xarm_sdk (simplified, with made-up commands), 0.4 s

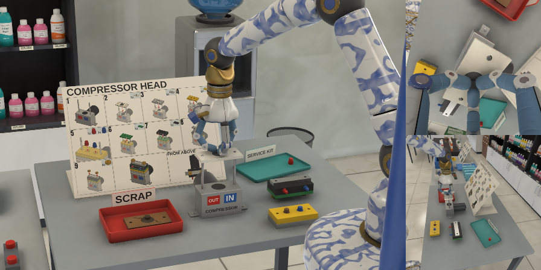R 515 142 162, 0 -1 -100, 96 -26 1, 8, tips 0 -13 131, 11 6 131, -10 6 131. Base. Camera -753 1001 797, 79 -50 -36, -54 -84 1
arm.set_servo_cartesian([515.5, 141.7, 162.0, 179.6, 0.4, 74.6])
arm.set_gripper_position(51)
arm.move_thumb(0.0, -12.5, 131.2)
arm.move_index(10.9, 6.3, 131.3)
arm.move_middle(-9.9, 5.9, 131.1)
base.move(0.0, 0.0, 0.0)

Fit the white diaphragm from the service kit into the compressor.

arm.set_servo_cartesian([515.3, 140.9, 153.3, 179.6, 0.4, 74.6])
arm.set_gripper_position(0)
arm.move_thumb(0.0, -6.8, 127.3)
arm.move_index(1.0, 2.1, 124.3)
arm.move_middle(-1.1, 1.6, 124.8)
base.move(-0.1, 0.0, 0.0)
